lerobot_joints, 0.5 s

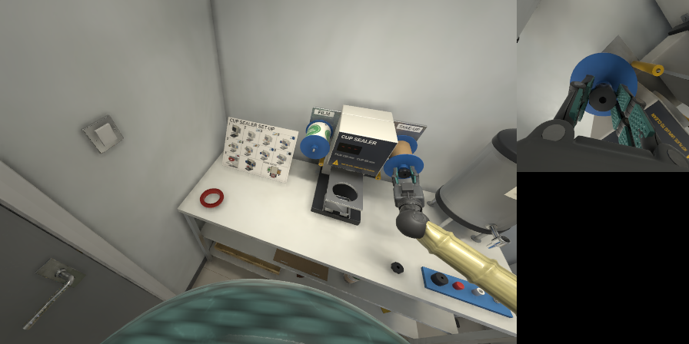R joints 166 110 -6 126 -32 54 -113, 686 -527 299, 95 -31 0, 27 83 -49, 40. Torso joints 771. Base. Camera 131 5 841, 70 5 -72, 7 -100 0
{"j1.pos": 165.9, "j2.pos": 109.5, "j3.pos": -6.4, "j4.pos": 126.2, "j5.pos": -31.7, "j6.pos": 54.4, "j7.pos": -113.0, "grip.pos": 36, "t1.pos": 771.0, "forward.pos": 0.0, "left.pos": 0.0, "turn_left.pos": 0.0}

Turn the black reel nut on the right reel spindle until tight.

{"j1.pos": 165.6, "j2.pos": 127.7, "j3.pos": 5.0, "j4.pos": 126.2, "j5.pos": -24.2, "j6.pos": 45.0, "j7.pos": -87.5, "grip.pos": 30, "t1.pos": 769.7, "forward.pos": 0.0, "left.pos": 0.0, "turn_left.pos": 0.0}
